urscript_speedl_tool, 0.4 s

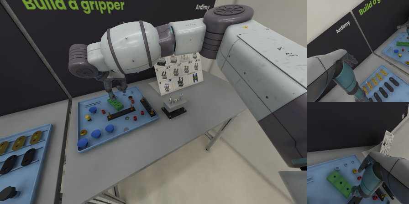R -192 348 460, 0 100 2, 50 -2 87, 35, tips 21 20 153, 21 96 154, 8 54 93. L -619 90 114, 0 100 0, 26 0 -97, 119, tips 21 14 152, 30 -130 154, 6 -130 154. Base. Head -15 42. Camera 446, 0 67 75, 100 0 0

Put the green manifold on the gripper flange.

speedl(in_tool([0.081, -0.037, 0.066, -0.01, -0.01, 0.43]), a=5) # right
rq_move(180) # right
set_thumb([0.000, 0.000, 0.000]) # right
set_index([0.000, 0.000, 0.000]) # right
set_middle([0.000, 0.000, 0.000]) # right
speedl(in_tool([0.000, 0.000, 0.000, 0.00, 0.00, 0.00]), a=5) # left
rq_move(0) # left
set_thumb([0.000, 0.000, 0.000]) # left
set_index([0.000, 0.000, 0.000]) # left
set_middle([0.000, 0.000, 0.000]) # left
set_base([0.000, 0.000, 0.000])
set_head([0.00, 0.00])
